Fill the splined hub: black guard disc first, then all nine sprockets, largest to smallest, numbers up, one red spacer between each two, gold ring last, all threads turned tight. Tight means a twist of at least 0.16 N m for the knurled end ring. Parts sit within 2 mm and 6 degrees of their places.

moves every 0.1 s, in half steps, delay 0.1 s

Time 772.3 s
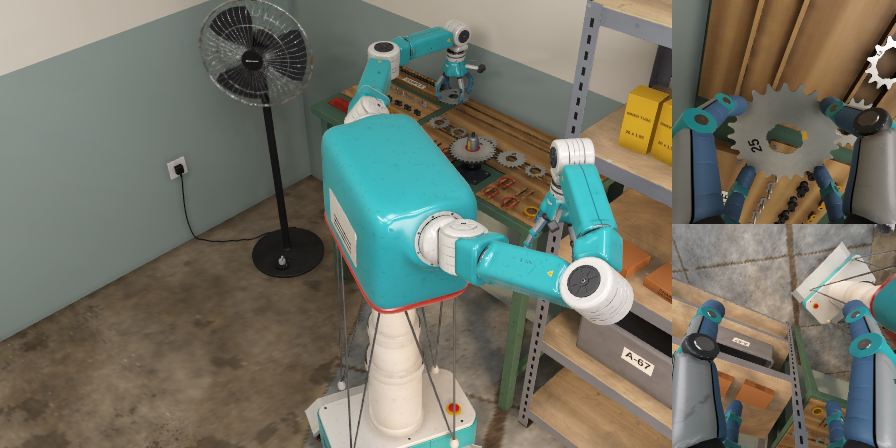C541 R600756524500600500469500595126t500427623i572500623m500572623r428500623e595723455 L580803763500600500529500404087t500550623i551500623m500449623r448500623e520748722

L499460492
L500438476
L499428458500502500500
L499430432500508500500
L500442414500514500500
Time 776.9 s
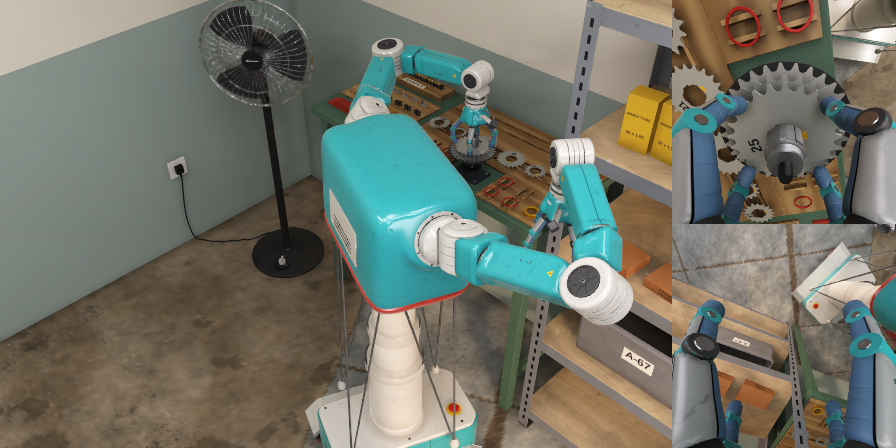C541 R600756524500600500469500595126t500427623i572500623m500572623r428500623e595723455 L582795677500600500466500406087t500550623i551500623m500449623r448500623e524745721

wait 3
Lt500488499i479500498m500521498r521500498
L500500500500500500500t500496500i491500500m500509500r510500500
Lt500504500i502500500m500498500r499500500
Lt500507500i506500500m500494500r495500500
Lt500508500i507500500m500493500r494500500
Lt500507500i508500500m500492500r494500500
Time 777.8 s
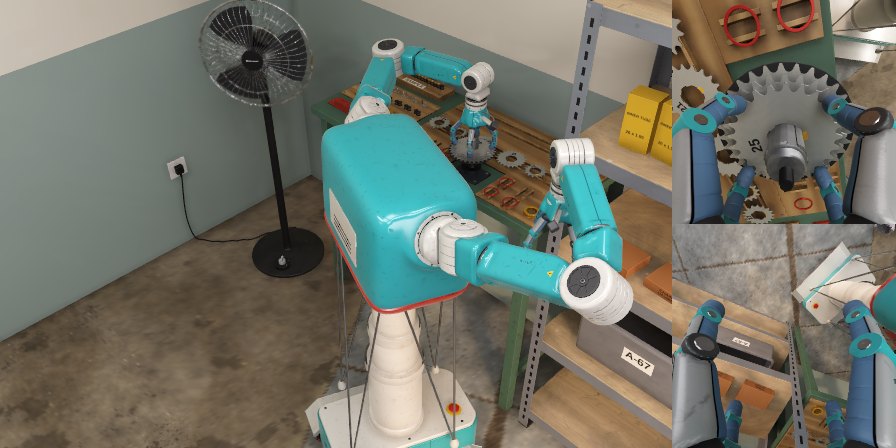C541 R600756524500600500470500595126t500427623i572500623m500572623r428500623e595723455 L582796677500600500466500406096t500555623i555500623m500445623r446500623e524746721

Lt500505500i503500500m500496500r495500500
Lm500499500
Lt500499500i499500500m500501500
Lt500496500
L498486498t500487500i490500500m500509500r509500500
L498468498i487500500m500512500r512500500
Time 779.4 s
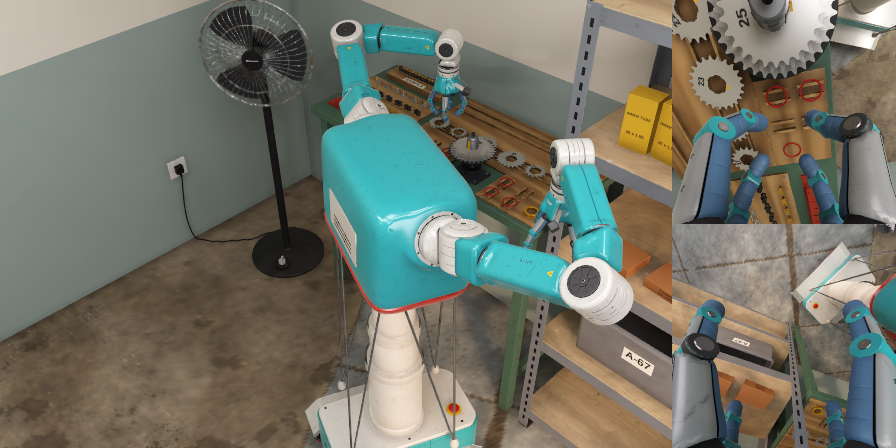C541 R600756524500600500470500595126t500427623i572500623m500572623r428500623e595723455 L564782702501600500472500404048t500532623i528500623m500471623r470500623e493728720

L441522580502494500500t500498499i498500499m500502499r502500499
L445536576502494500500t500492499i494500498m500507498r507500498
L452556565500496500500t500499501i506500502m500494502r495500502
L461574553500496500500t500499500i499500500m500502500r503500500
L474584536502496500500t500502501i506500502m500495502r495500502
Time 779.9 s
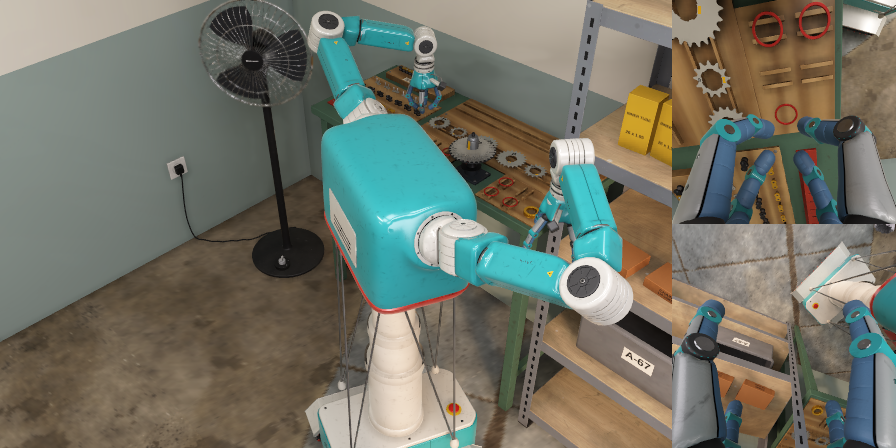C541 R600756524500600500469500595126t500427623i572500623m500572623r428500623e595723455 L549790723500600500476500403032t500525622i521500621m500479621r478500621e480719712

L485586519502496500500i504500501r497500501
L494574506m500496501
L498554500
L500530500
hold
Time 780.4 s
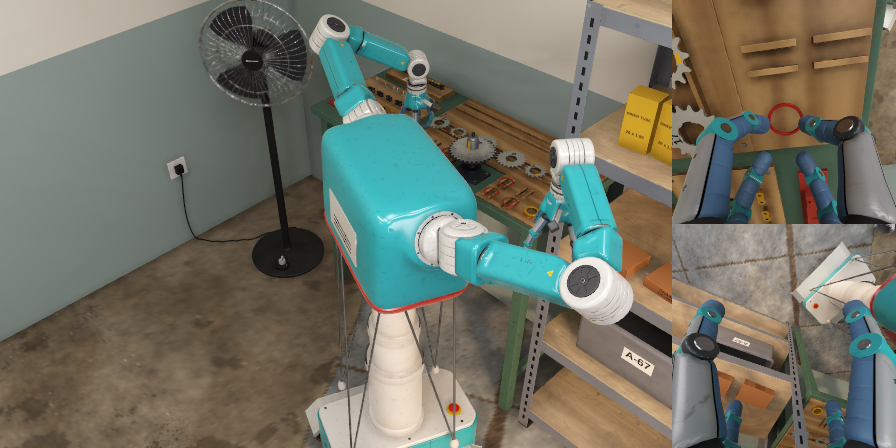C541 R600756524500600500469500595126t500427623i572500623m500572623r428500623e595723455 L546811728500600500478500402039t500527623i526500623m500474623r474500623e482723715

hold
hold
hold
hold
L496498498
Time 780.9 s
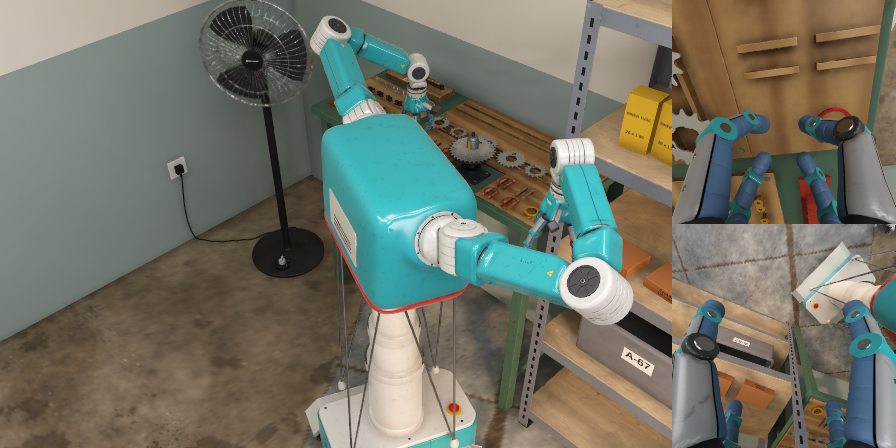C541 R600756524500600500470500595126t500427623i572500623m500572623r428500623e595723455 L546812728500600500478500402040t500527623i526500623m500474623r474500623e483724716

L487500491
L475500484
L460502477
L452504471e472472478
L456502473
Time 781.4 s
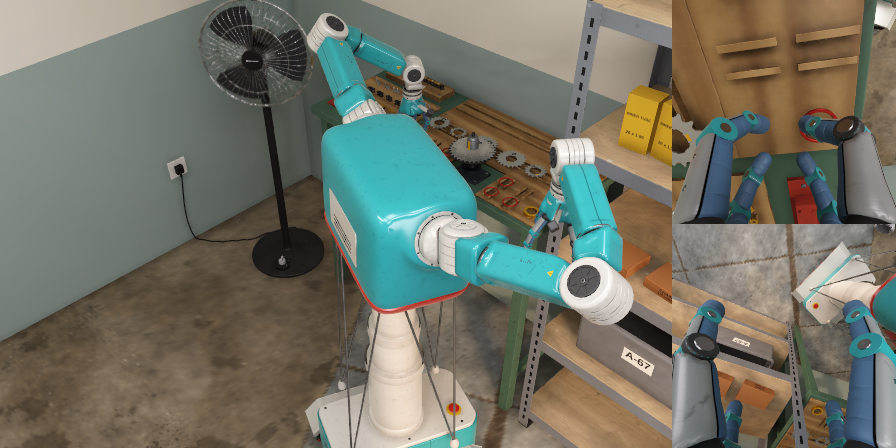C541 R600756524500600500469500595126t500427623i572500623m500572623r428500623e595723455 L539813724500600500479500402040t500527623i526500623m500474623r474500623e479719712

L469500480
L483500489
hold
hold
L500510500
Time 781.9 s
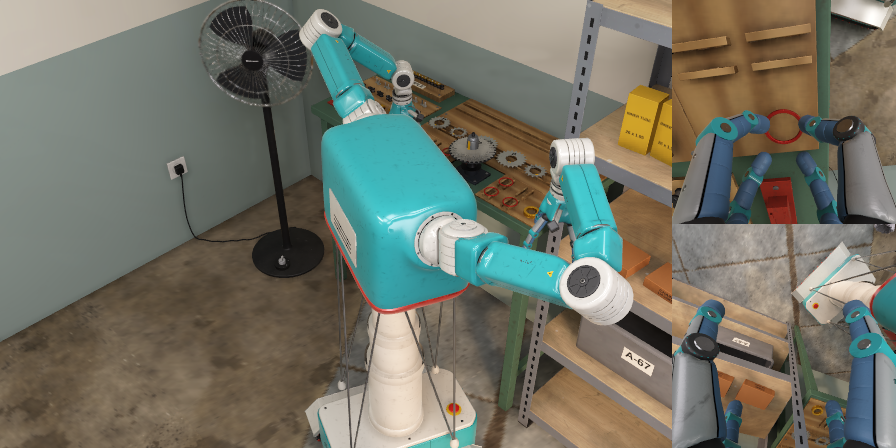C541 R600756524500600500469500595126t500427623i572500623m500572623r428500623e595723455 L534814721500600500479500402040t500527623i526500623m500474623r474500623e476716710

L502522500
L502524502
L500518502
hold
L498502498
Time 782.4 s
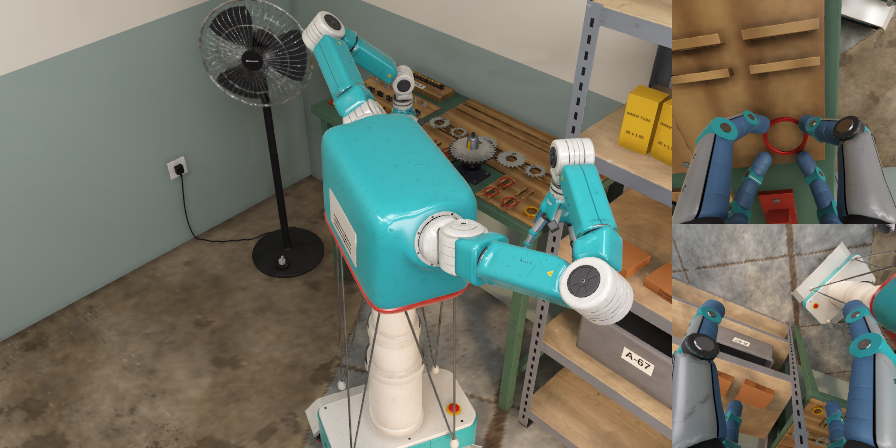C541 R600756524500600500470500595126t500427623i572500623m500572623r428500623e595723455 L534819721500600500479500402040t500527623i526500623m500474623r474500623e478719712

hold
Lt500492500i492500500m500505500r505500500
Lt500490500i490500500
Lt500492500i495500500m500505500
L500502502t500498499i496500499m500505499r505500499
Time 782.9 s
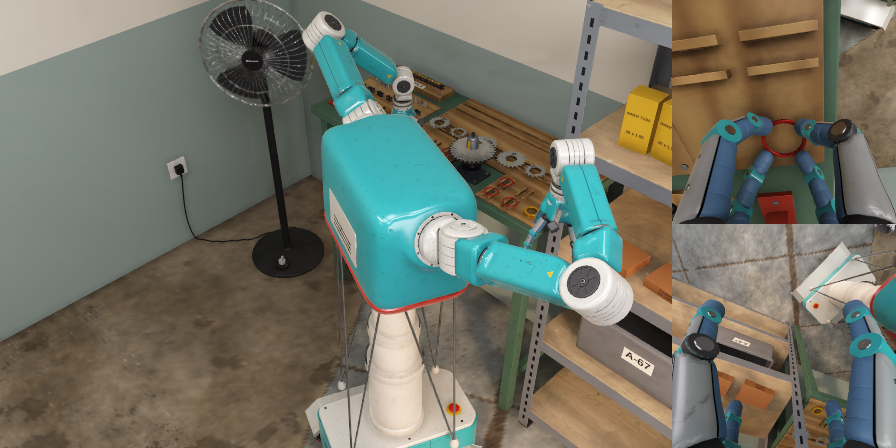C541 R600756524500600500470500595126t500427623i572500623m500572623r428500623e595723455 L534818720500600500479500402029t500520623i522500624m500477623r477500623e478719712

L498504502498500502500t500496498i491500497m500510497r510500497
Lt500494496i489500495m500512495r512500495
Lt500494497
L498504500500500500500
L498506500
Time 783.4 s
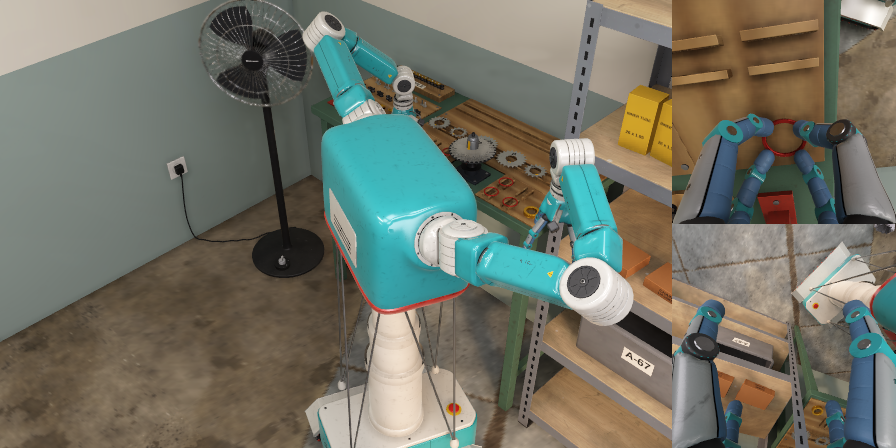C541 R600756524500600500470500595126t500427623i572500623m500572623r428500623e595723455 L534818721500600500478500402029t500520623i522500623m500478623r477500623e478719712

hold
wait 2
L498488500
L498468500
L500438500
L500416498
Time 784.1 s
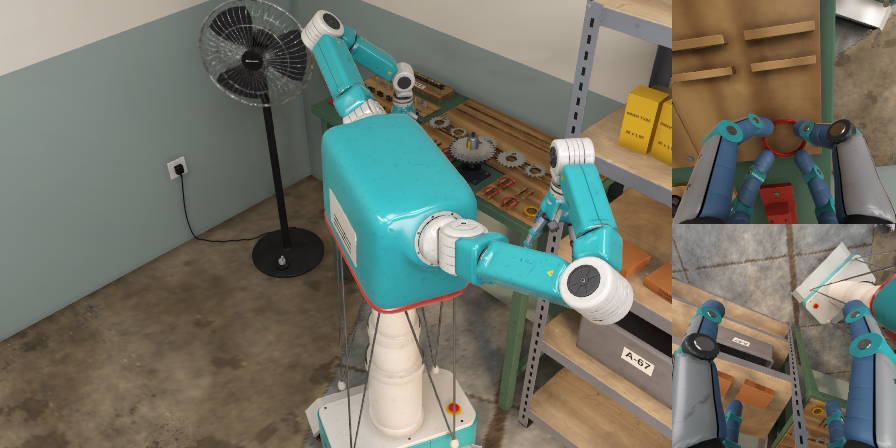C541 R600756524500600500469500595126t500427623i572500623m500572623r428500623e595723455 L534814721500600499479499402029t500520623i522500623m500478623r477500623e477718711

L502402498
L506398496
L521404481
L540414463e496506502
L559438446
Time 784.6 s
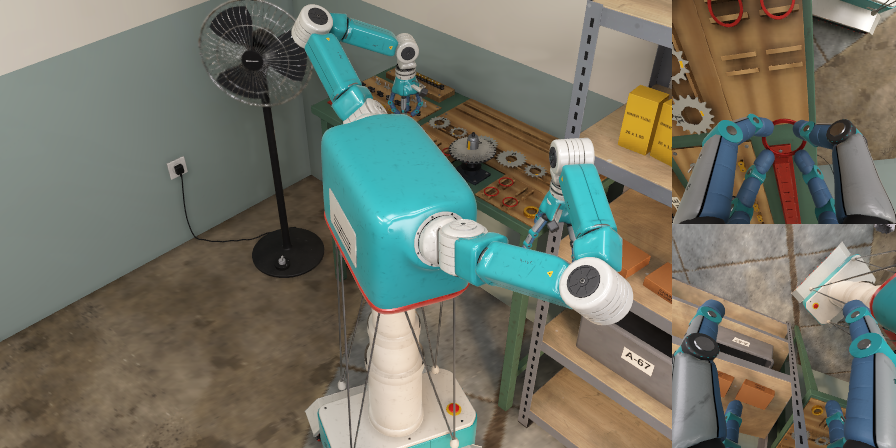C541 R600756524500600500470500595126t500427623i572500623m500572623r428500623e595723455 L539787716500600500478500402029t500520623i522500623m500478623r477500623e471710704

L570460437
L576476431
L577486429
L577494427
L575498429
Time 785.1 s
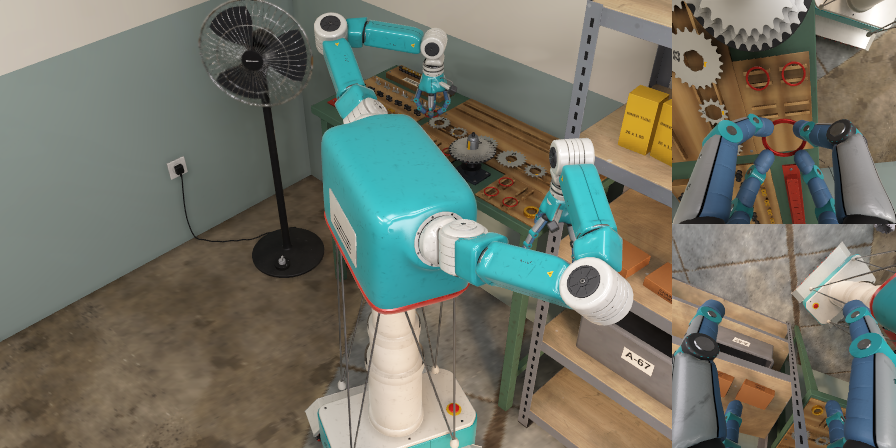C541 R600756524500600500470500595126t500427623i572500623m500572623r428500623e595723455 L556781700499600500478500402029t500520623i522500623m500478623r477500623e483721715

L575498429e617572534
L572498433
L560498442
L545500455
L534500468
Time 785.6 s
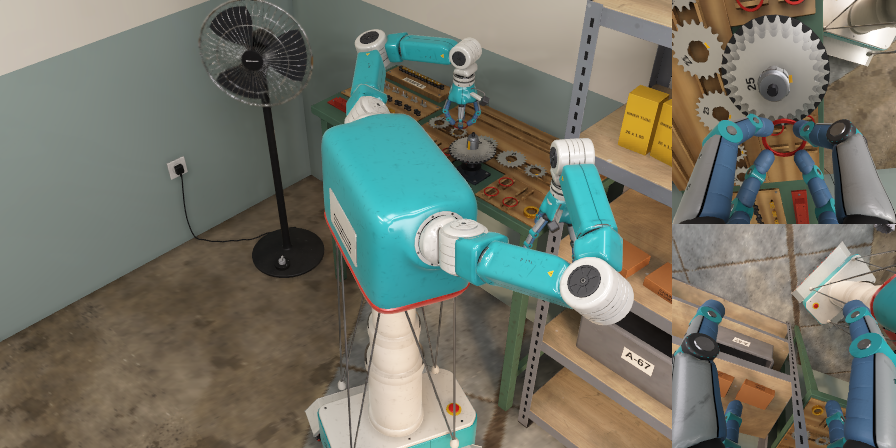C541 R600756524500600500470500595126t500427623i572500623m500572623r428500623e595723455 L576781682499600500478500402029t500520623i522500623m500478623r477500623e517740722

L526500474
L521500479
L517504483
L511512487
L506518494
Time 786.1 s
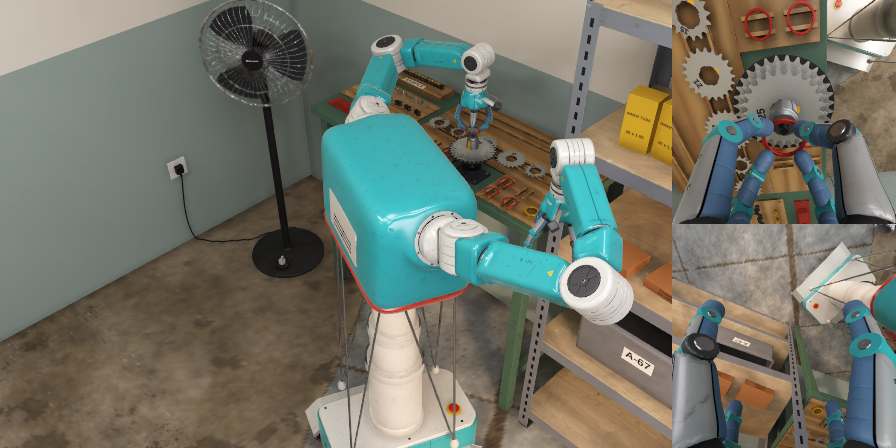C541 R600756524500600500470500595126t500427623i572500623m500572623r428500623e595723455 L581783677499600500478500402029t500520623i522500623m500478623r477500623e526744721

L500522498
L498520500
L498512498
hold
hold
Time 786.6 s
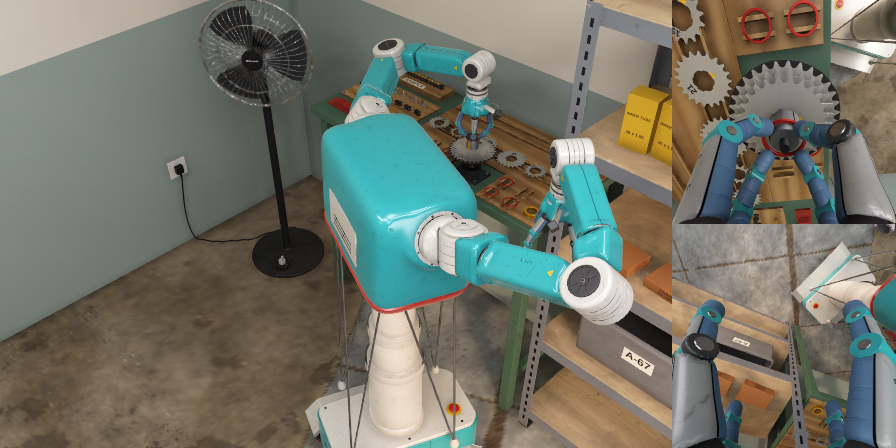C541 R600756524500600500470500595126t500427623i572500623m500572623r428500623e595723455 L582787677499600500478500402029t500520623i522500623m500478623r477500623e526746721

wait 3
L498500500
L498504500
L498508500
L500508500
hold
hold
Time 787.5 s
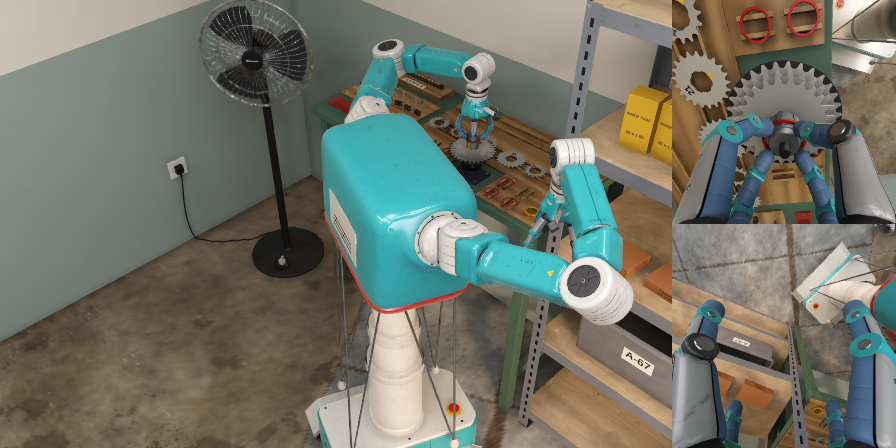C541 R600756524500600500469500595126t500427623i572500623m500572623r428500623e595723455 L582789677500600500478500402029t500520623i522500623m500478623r477500623e525747721

hold
Lt500495498i490500496m500510496r511500496
Lt500500499i497500498m500503498r504500498
Lt500506501i504500500m500496500r497500500
Lt500508501i507500500m500494500r494500500
Lt500508501i508500501m500493501r493500500
Lt500504500i505500500r496500500
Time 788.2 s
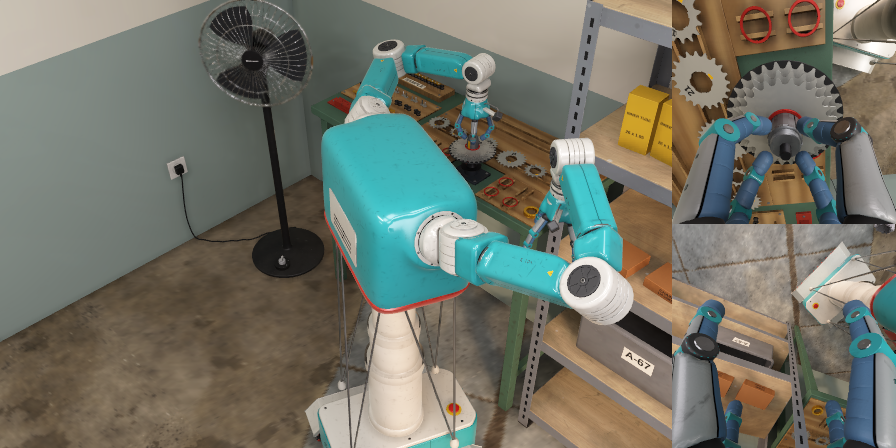C541 R600756524500600500470500595126t500427623i572500623m500572623r428500623e595723455 L582789677500600500478500402038t500526623i526500623m500474623r474500623e525747721

Li502500500m500498500
hold
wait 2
L498478500t500508500i508500500m500492500r492500500
L501460508500498498500t500517500i517500500m500483500r483500500
L513460537t500520500i520500500m500480500r480500500
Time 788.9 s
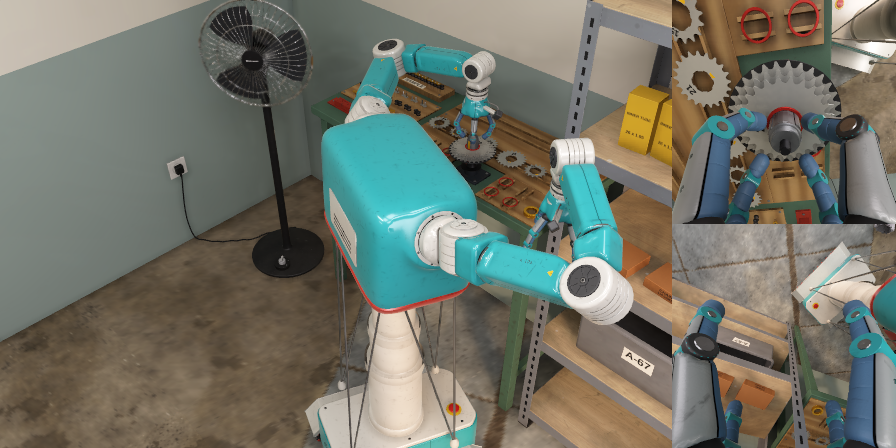C541 R600756524500600500470500595126t500427623i572500623m500572623r428500623e595723455 L582786677500600500478500402050t500532623i532500623m500468623r468500623e525746721

L525472569m500484500
L532484590500498500500
L537496598
L536510596500498500500
L532524588500498500500r499500500
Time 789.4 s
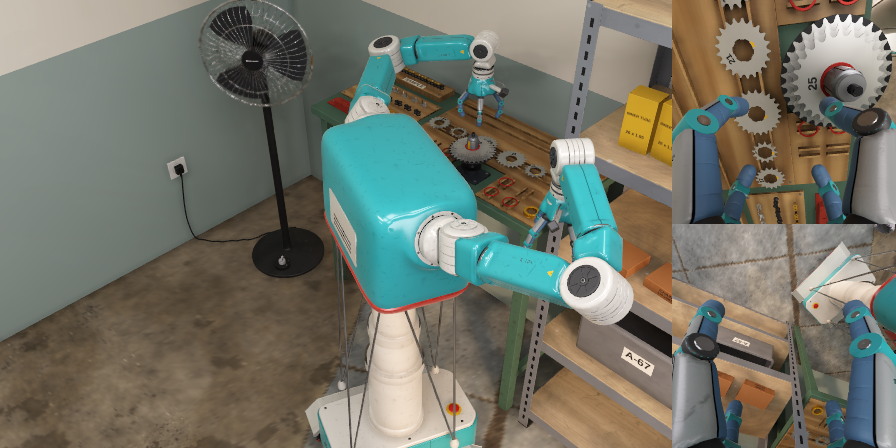C541 R600756524500600500470500595126t500427623i572500623m500572623r428500623e595723455 L591783700500600499480499402086t500550623i549500623m500450623r451500623e523744721

L524556565
L515584539502498500500
L507596518
L503590508502498500500
L500570502
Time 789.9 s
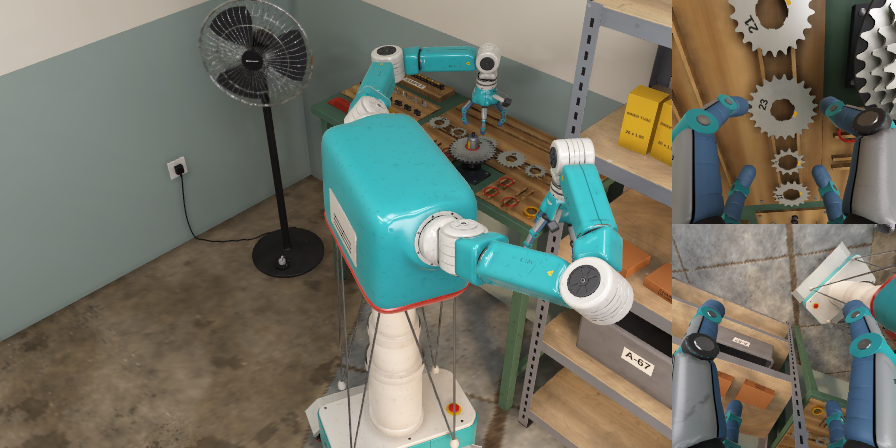C541 R600756524500600500470500595126t500427623i572500623m500572623r428500623e595723455 L595801710500600500482500402086t500550623i549500623m500450623r450500623e523751722

L498548498500498498500
L498522498
hold
hold
L500506500
L500516502
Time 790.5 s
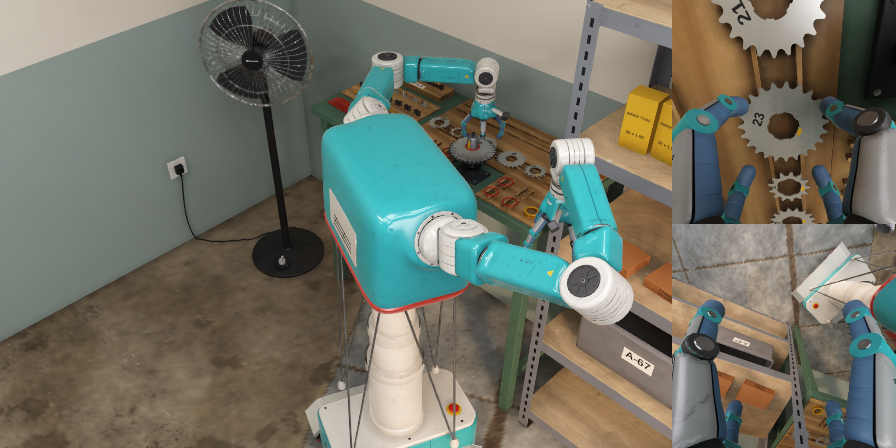C541 R600756524500600500470500595126t500427623i572500623m500572623r428500623e595723455 L595810710501600500483500402086t500550623i549500623m500450623r450500623e523756721

L500522500
L500522500
L498518500
L498512500
hold
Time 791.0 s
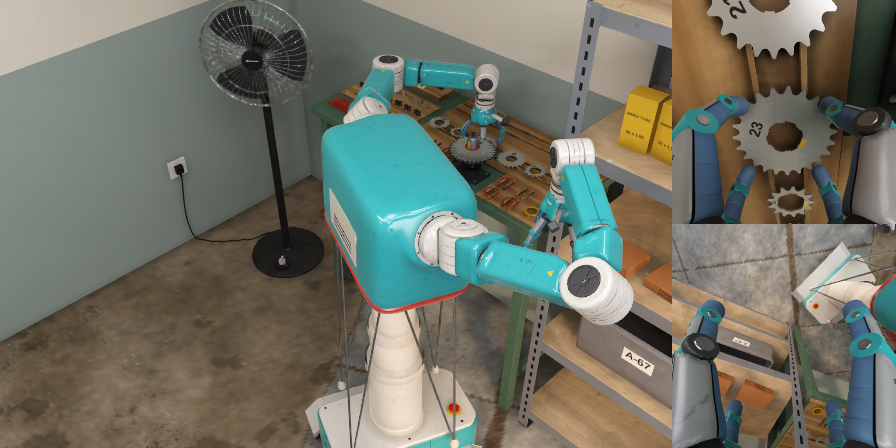C541 R600756524500600500469500595126t500427623i572500623m500572623r428500623e595723455 L595816710501600500483500402086t500550623i550500623m500450623r450500623e523758721

L498504500
Lt500496500i496500500m500504500r504500500
Lt500495500i495500500m500510500r505500500
L498504500m500505500
Lt500496500i495500500m500505500r505500500
L498506500500500502500t500496500i499500500m500501500r505500500
Lt500501500r506500500
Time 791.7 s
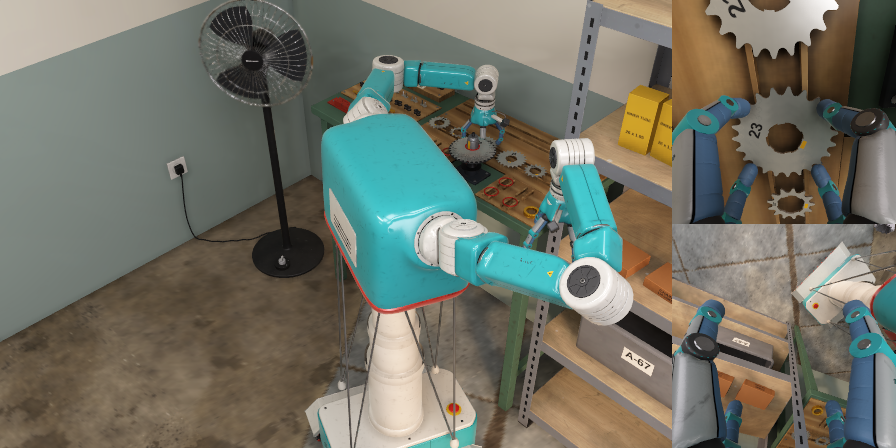C541 R600756524500600500469500595126t500427623i572500623m500572623r428500623e595723455 L595816710500600500483500402080t500547623i548500623m500453623r452500623e523758721

Lt500498500i496500500m500504500r505500500
Lt500492499i487500499m500513499r513500499
Lt500486498i479500497m500521497r521500497
Lt500484498i476500497m500523496r524500497
hold
hold
Li476500496r524500496
L498508500
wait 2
L498492500
L498472500
L500440500
L500416498
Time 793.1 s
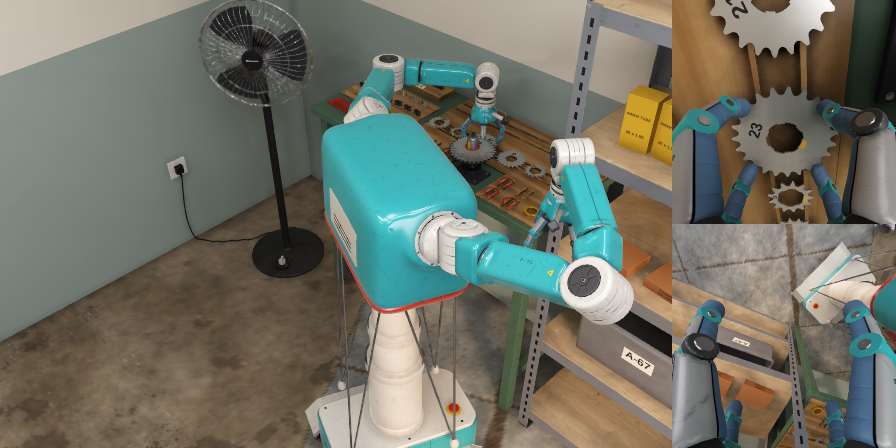C541 R600756524500600500470500595126t500427623i572500623m500572623r428500623e595723455 L595813710500600500483500402080t500546623i548500623m500453623r452500623e523757721

L498402496
L498398494500498500500
L493398484500492500500
L486406467500486500500
L474436442500480500500
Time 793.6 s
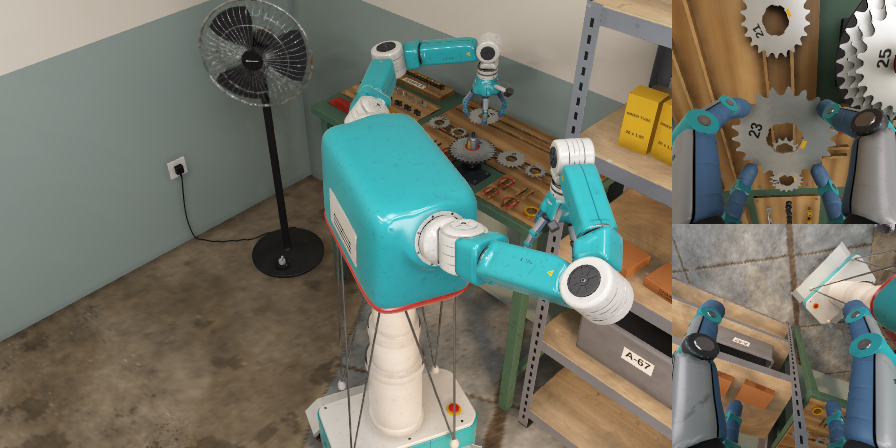C541 R600756524500600500470500595126t500427623i572500623m500572623r428500623e595723455 L594785707500600500488500401080t500546623i548500623m500453623r452500623e524746721

L467466420500476500500
L464488414500474500500
L466494418500472500500e498490500
L471498432498472500500
L476498445498474500500
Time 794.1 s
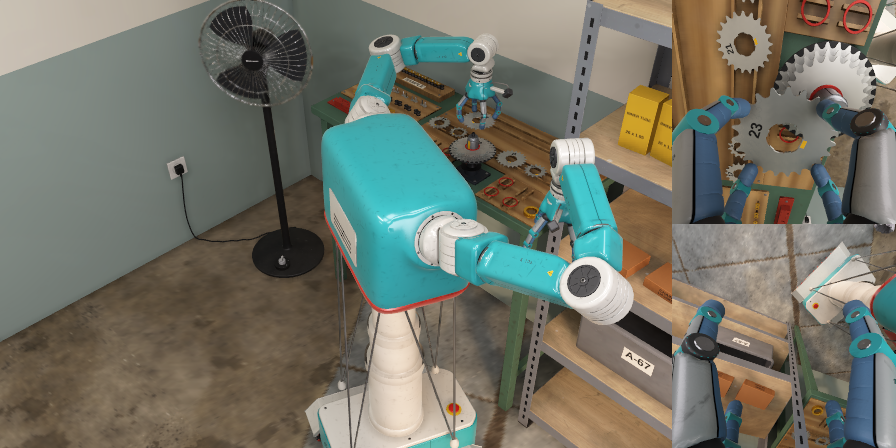C541 R600756524500600500470500595126t500427623i572500623m500572623r428500623e595723455 L586781688500600501509501400080t500546623i548500623m500453623r452500623e523743721

L483498459498478500500
L488498469500482500500
L488502475
L489506479
L493512484
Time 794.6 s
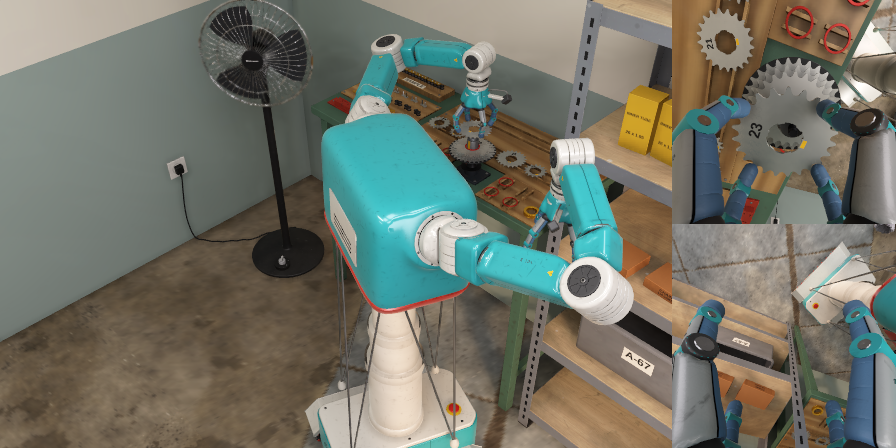C541 R600756524500600500469500595126t500427623i572500623m500572623r428500623e595723455 L582782678500600500524500403080t500546623i548500623m500453623r452500623e525743721

L497516492
L498510496
L498502498
hold
hold
L500500500
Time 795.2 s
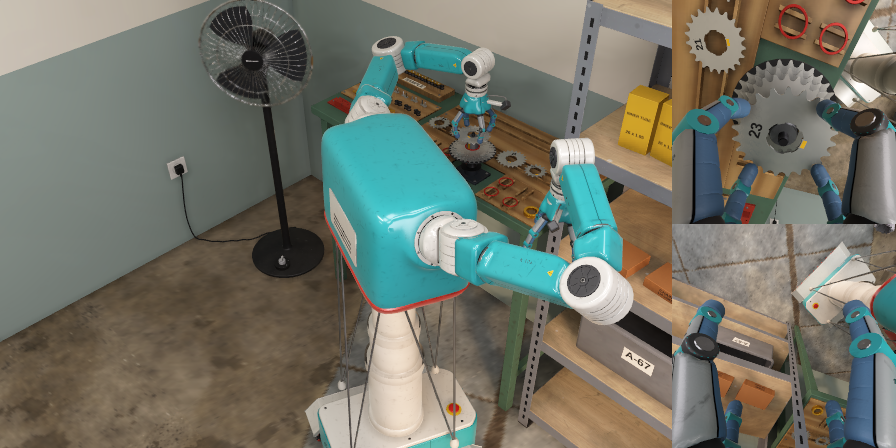C541 R600756524500600500470500595126t500427623i572500623m500572623r428500623e595723455 L581785677500600500524500403080t500546623i548500623m500453623r452500623e525744721

L500504502
L500508502500498500500
L498508502
L498508500
L498508500
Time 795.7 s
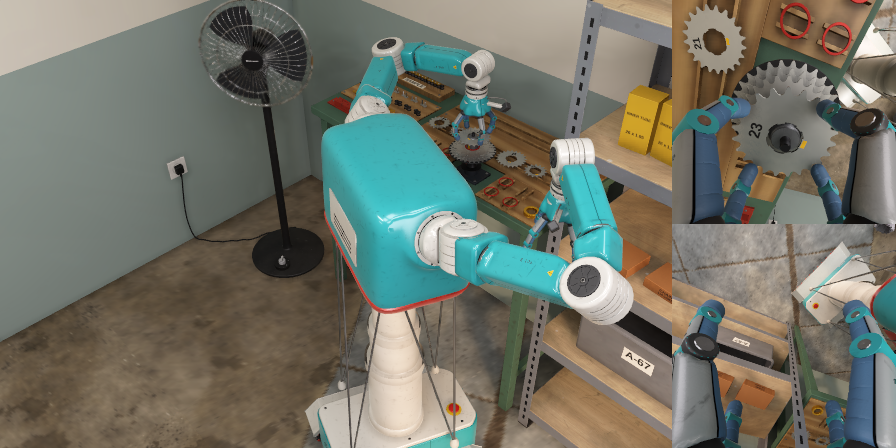C541 R600756524500600500470500595126t500427623i572500623m500572623r428500623e595723455 L581787677500600500525500403080t500546623i548500623m500453623r452500623e525745721

L498510498
L498510498
L500510500
L500508500
L498508500
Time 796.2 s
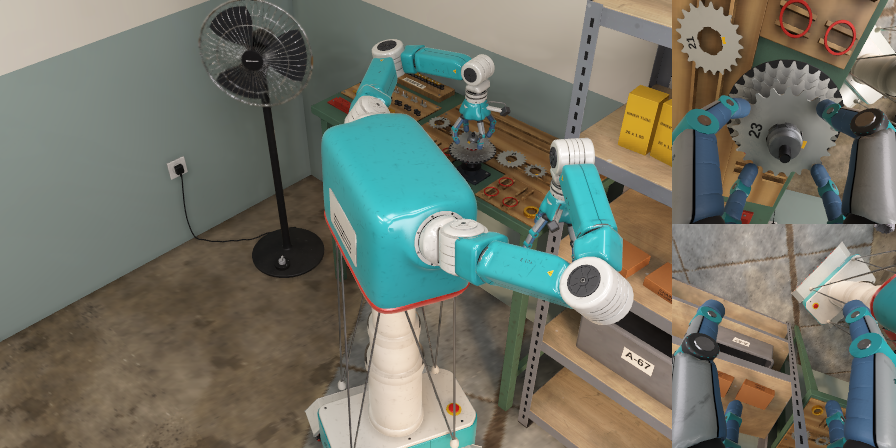C541 R600756524500600500470500595126t500427623i572500623m500572623r428500623e595723455 L581790677500600500525500403080t500546623i548500623m500453623r452500623e525747721

L498508500
L500508500
L500508498
L498508500
L498510500
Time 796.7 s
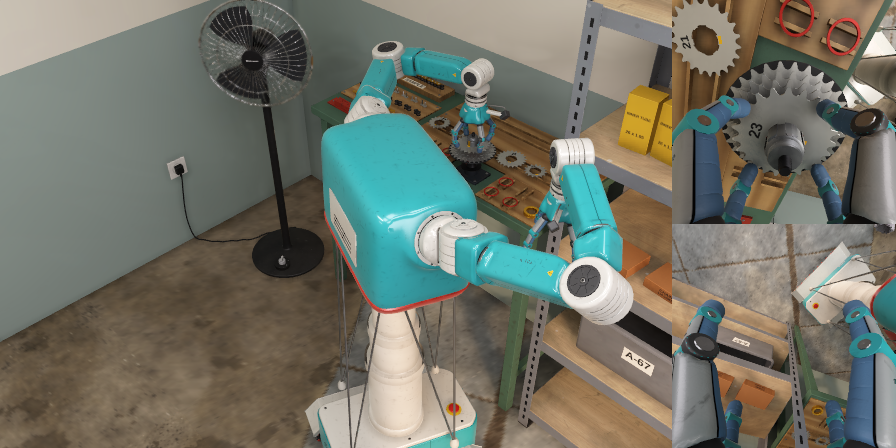C541 R600756524500600500470500595126t500427623i572500623m500572623r428500623e595723455 L581794677500600500525500403080t500546623i548500623m500453623r452500623e524748721

L500508500
hold
hold
hold
L500498500
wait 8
Lt500490499i483500498m500516498r517500498
Lt500499500i496500500m500503500r504500500
Lt500506500i505500500m500494500r495500500
Lt500507500i506500500m500493500r494500500
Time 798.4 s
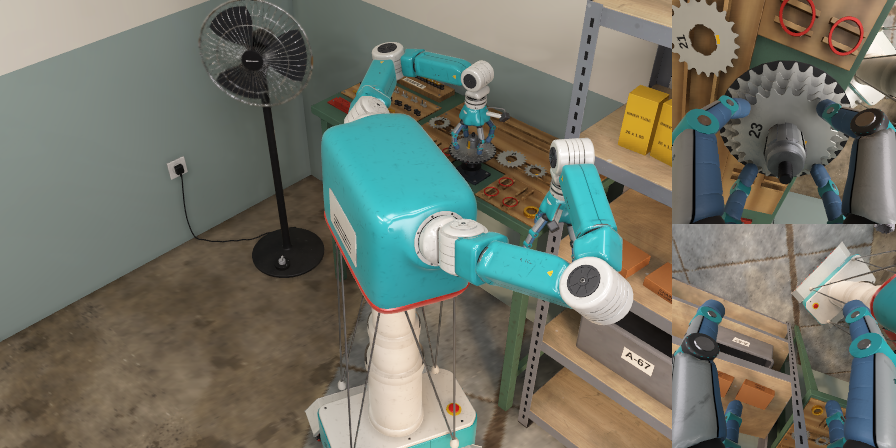C541 R600756524500600500470500595126t500427623i572500623m500572623r428500623e595723455 L581794677500600500525500403080t500547623i548500623m500453623r452500623e524748721

Lt500508500i507500500m500492500r493500500
Lt500506500r494500500
Lt500502500i502500500m500498500r498500500
L498494498t500493500i495500500m500504500r505500500
L498478498t500485500i488500500m500512500r512500500
L500460496t500487500i488500500r512500500
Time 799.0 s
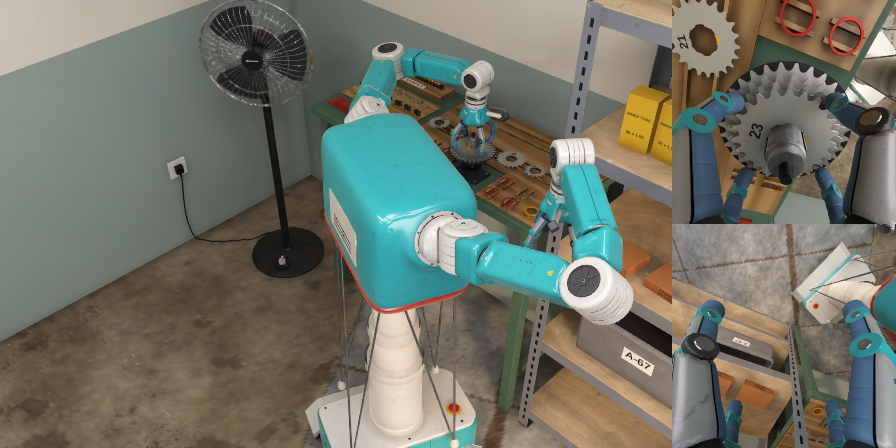C541 R600756524500600500470500595126t500427623i572500623m500572623r428500623e595723455 L581794677500600500525500403094t500554623i553500623m500446623r446500623e524748721

L507440484500494500500i488500500m500512500r512500500
L516434465500488500500i488500500m500512500r512500500
L530454438500484500500t500495500i490500500m500511500r511500500
Re500500500 L542482415500482500500i495500500m500505500r505500500e588484464
L550496404500478500500t500495500i496500500m500504500r504500500e593486454
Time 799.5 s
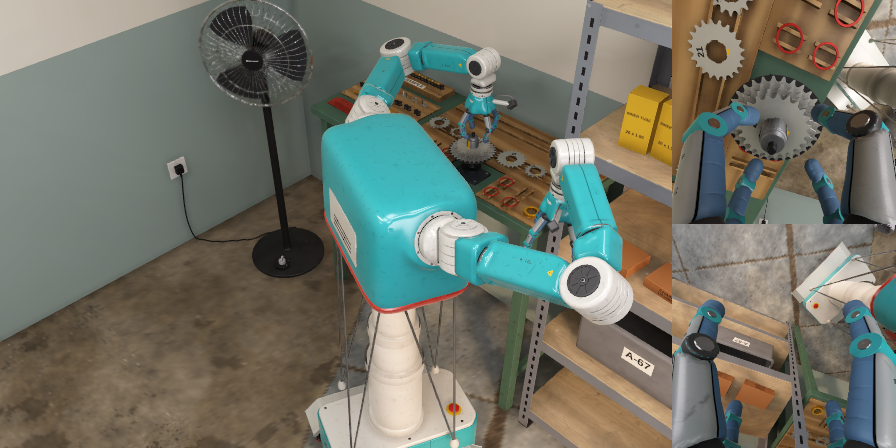C541 R600756524500600500470500595126t500427623i572500623m500572623r428500623e595723455 L586782667500600500533500406061t500539623i535500623m500465623r465500623e539744716

L550500402500476500500t500495500e595492448
L548512405500476500500t500497499i496500499m500505499r504500499e590508440
L544528409500478498500t500493498i489500497m500512497r511500497
L535554426500478498500t500497499i497500499m500504499r503500499
L526576446498478498500t500494499i493500498m500507498r507500498
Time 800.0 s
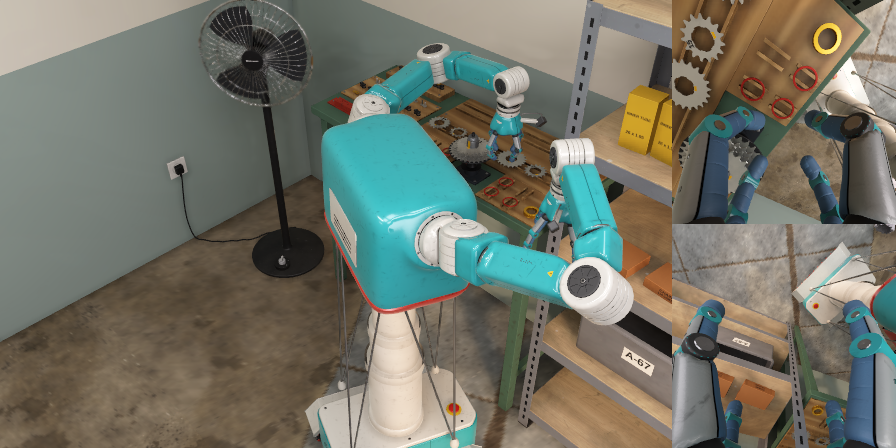C541 R600756524500600500470500595126t500427623i572500623m500572623r428500623e595723455 L598785644500600500551501414049t500533623i530500622m500470623r470500622e558744703

L516590467498482500500t500502501i505500501m500494501r495500501
L507592484500486500500t500502501
L501574492500490498500i506500502r494500502
L500548498m500497501r497500501
L498522500
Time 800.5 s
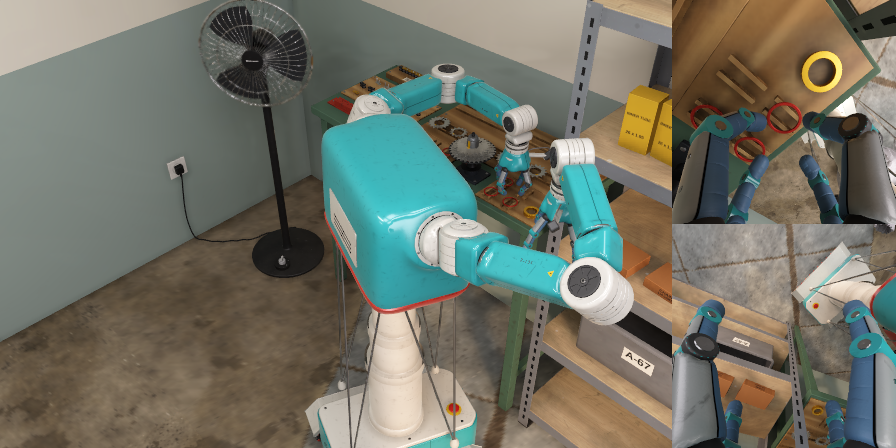C541 R600756524500600500469500595126t500427623i572500623m500572623r428500623e595723455 L602808636500600500564500423050t500532623i531500623m500469623r468500623e564758697

L498506500500500500500
hold
hold
L498506500
L498516500
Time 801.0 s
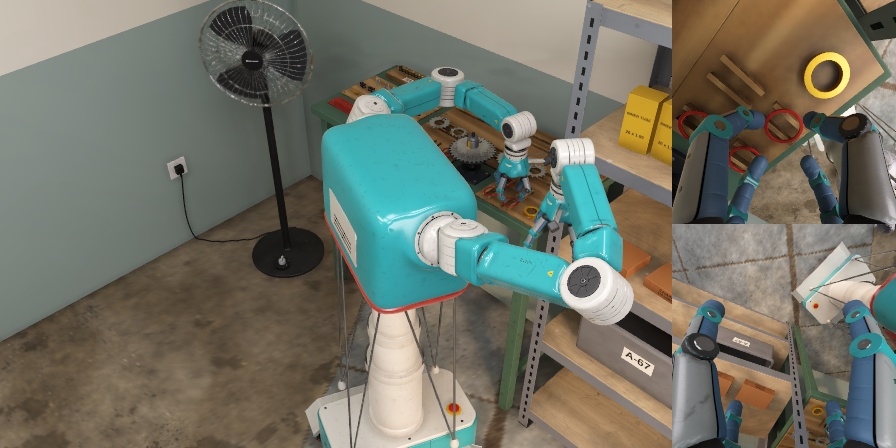C541 R600756524500600500470500595126t500427623i572500623m500572623r428500623e595723455 L602810636500600500564500423051t500532623i532500623m500468623r468500623e563759697

L498522500
L500524500
L500520500
L498514500
L498506500
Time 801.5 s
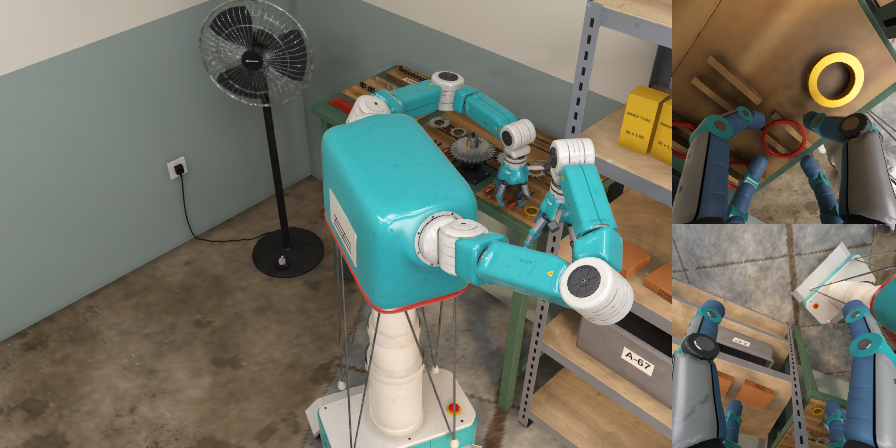C541 R600756524500600500470500595126t500427623i572500623m500572623r428500623e595723455 L602817636500600500564500423051t500532623i532500623m500468623r468500623e563762697

hold
hold
Lt500492500i491500500m500508500r508500500
Lt500489500i488500500m500512500r512500500
Lt500489500
Lt500498499i495500498m500505498r504500498
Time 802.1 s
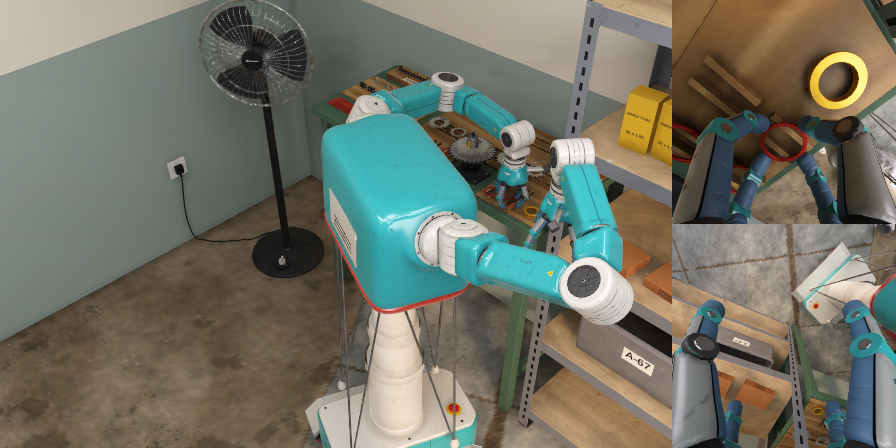C541 R600756524500600500470500595126t500427623i572500623m500572623r428500623e595723455 L602817636500600500564500423040t500526624i526500624m500473624r473500624e563762697

hold
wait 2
Li497500499r504500499
hold
L500488500
L500472500
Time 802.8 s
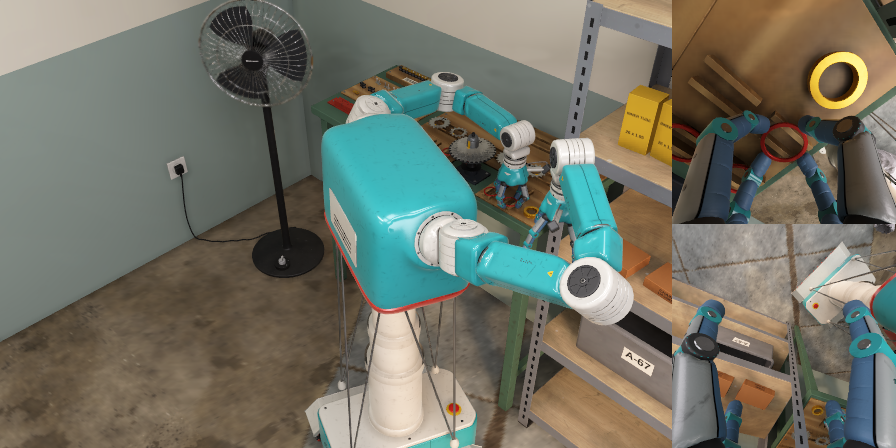C541 R600756524500600500470500595126t500427623i572500623m500572623r428500623e595723455 L602817636500600500564500423040t500527623i526500623m500473623r473500623e563762697

L498446498
L498424498
L498406500
L496396504
L489398521
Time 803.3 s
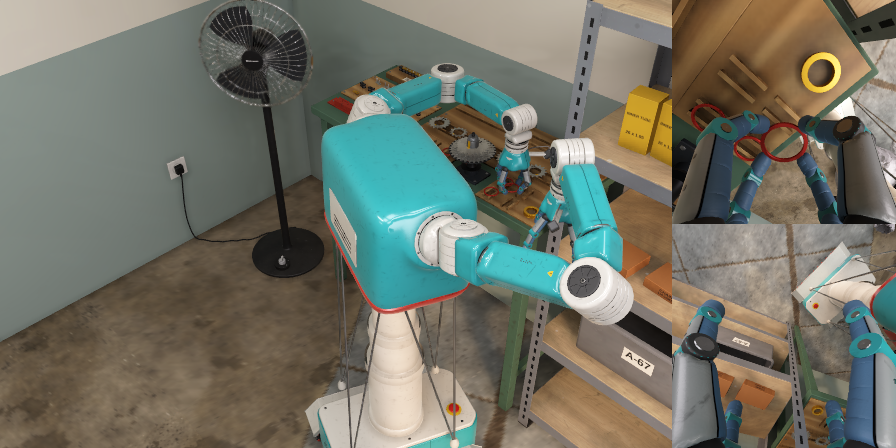C541 R600756524500600500470500595126t500427623i572500623m500572623r428500623e595723455 L602799636500600500564500423040t500527623i526500623m500473623r473500623e564751698

L477410544
L462434569
L454460585
L450480592
L450492592
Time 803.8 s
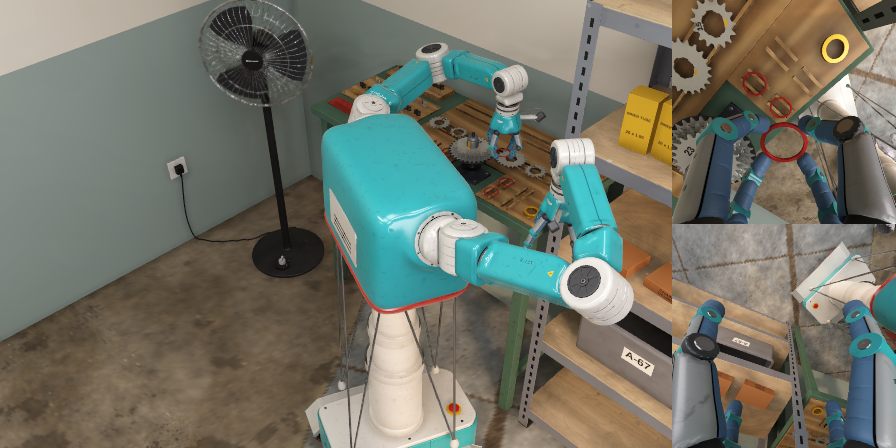C541 R600756524500600500469500595126t500427623i572500623m500572623r428500623e595723455 L594782652500600500564499423040t500527623i526500623m500473623r473500623e549743711

L455496583
L463498571
L472498556
L477498542
L482500531
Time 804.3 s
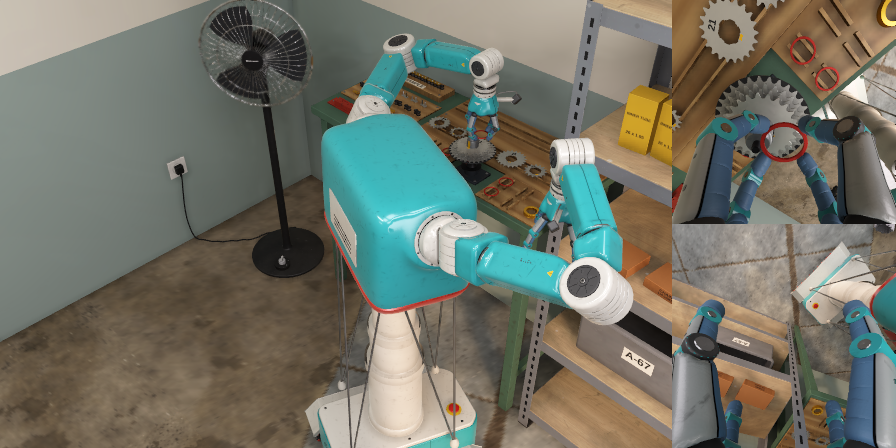C541 R600756524500600500470500595126t500427623i572500623m500572623r428500623e595723455 L585782670500600500564500423040t500527623i526500623m500473623r473500623e532741719

L486502525
L489508519
L493514513
L496520506
L498522502
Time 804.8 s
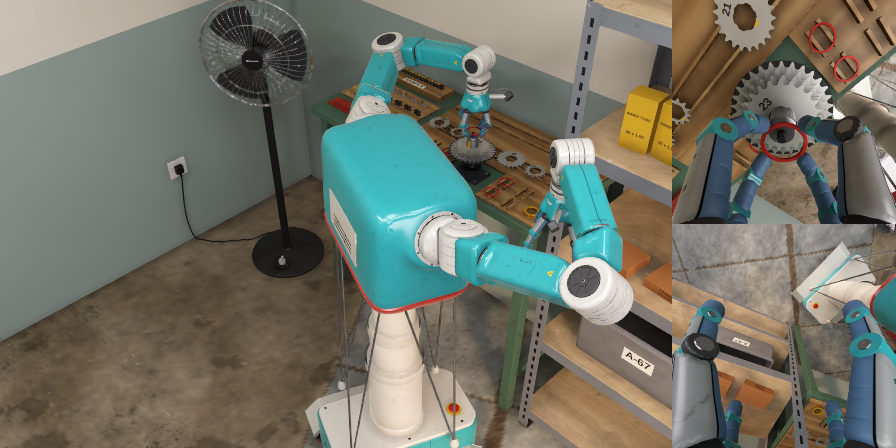C541 R600756524500600500470500595126t500427623i572500623m500572623r428500623e595723455 L582784676500600500564500423040t500527623i526500623m500473623r473500623e525741721

L498516500
hold
L498500498
hold
hold
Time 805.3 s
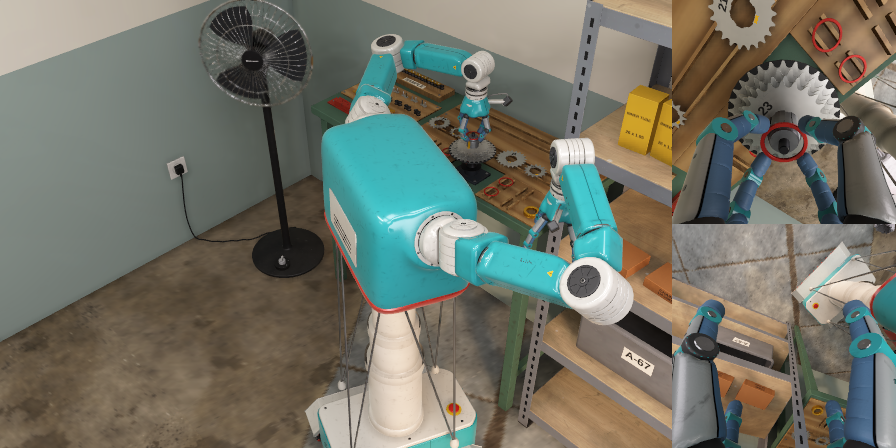C541 R600756524500600500469500595126t500427623i572500623m500572623r428500623e595723455 L581787677500600500564500423040t500527623i526500623m500473623r473500623e524743721

L500498500
L500500500
L500504500
L500506500
L500508500
L498510500
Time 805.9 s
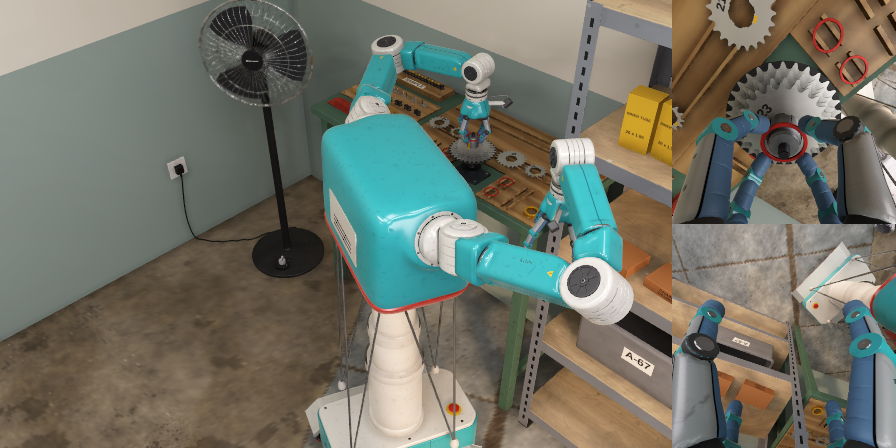C541 R600756524500600500469500595126t500427623i572500623m500572623r428500623e595723455 L582789677500600500564500423040t500527623i526500623m500473623r473500623e524743721

L498510500t500497499i496501499m499503499r504501499
L498508500i496501499r504501499
L500508500i496501499r504501499
L500510500i496501499r504501499
L500510500i497501499r504501499
